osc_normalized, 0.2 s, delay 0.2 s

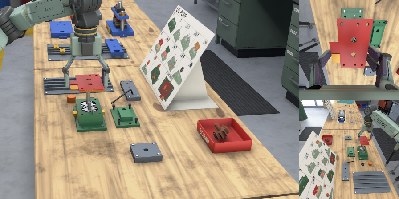R 642 -13 142, 0 -1 -100, 100 -10 0, 97. Base. Camera 388 -1304 668, 31 86 -40, 95 -32 4

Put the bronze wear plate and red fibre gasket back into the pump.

[-0.002, 0.020, -0.046, 0.000, 0.000, 0.000, -0.45, 0.000, 0.000, 0.000]
